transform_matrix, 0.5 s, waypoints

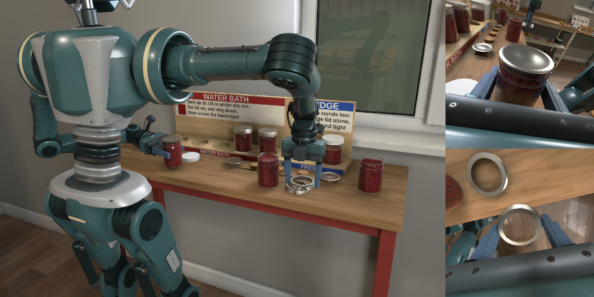R 241 -494 74, -1 -1 -100, -1 -100 1, 72. L 315 -1 65, -10 -98 -18, -99 10 0, 67. Base. Camera -659 -739 531, 82 45 -36, 47 -88 -5
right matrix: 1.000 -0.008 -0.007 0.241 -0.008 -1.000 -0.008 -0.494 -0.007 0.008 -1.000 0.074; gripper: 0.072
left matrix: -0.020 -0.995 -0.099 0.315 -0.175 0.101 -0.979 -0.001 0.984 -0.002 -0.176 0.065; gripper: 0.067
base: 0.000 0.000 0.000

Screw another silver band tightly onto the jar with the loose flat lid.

right matrix: 1.000 -0.008 -0.012 0.297 -0.008 -1.000 -0.008 -0.408 -0.012 0.008 -1.000 0.144; gripper: 0.061
left matrix: -0.029 -0.995 -0.099 0.320 -0.177 0.103 -0.979 -0.001 0.984 -0.011 -0.179 0.063; gripper: 0.057
